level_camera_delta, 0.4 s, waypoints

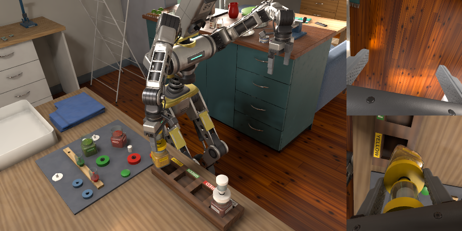R -112 713 876, -1 100 0, -40 -1 -92, 59. L 414 563 1166, 0 100 0, 76 0 65, 110. Base. Camera 894, -4 56 83, 100 8 0

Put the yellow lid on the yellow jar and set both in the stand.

R530530512500472499490 L500500500 B499500500
